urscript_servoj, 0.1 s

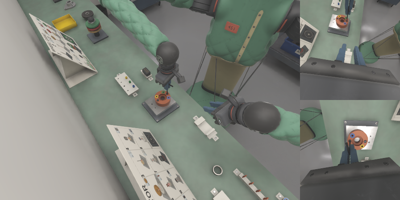R joints 124 51 -122 132 -77 73 172, 566 -195 136, 0 1 -100, 99 -15 0, 4. L joints 70 41 -58 117 -66 79 139, 622 20 209, -28 -65 -71, -91 40 0, 25. Torso joints 607. Base. Camera 1000 23 809, -42 -32 -85, -51 86 -7
servoj([2.1722, 0.8921, -2.1357, 2.3060, -1.3458, 1.2678, 3.0001]) # right
rq_move(245) # right
servoj([1.2229, 0.7216, -1.0099, 2.0362, -1.1537, 1.3740, 2.4283]) # left
rq_move(198) # left
set_torso([0.607])
set_base([0.000, 0.000, 0.0000])

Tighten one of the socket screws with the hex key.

servoj([2.1928, 0.8814, -2.1599, 2.3071, -1.3469, 1.2583, 3.0193]) # right
rq_move(255) # right
servoj([1.2233, 0.7211, -1.0100, 2.0353, -1.1535, 1.3745, 2.4283]) # left
set_base([0.000, 0.000, -0.0003])
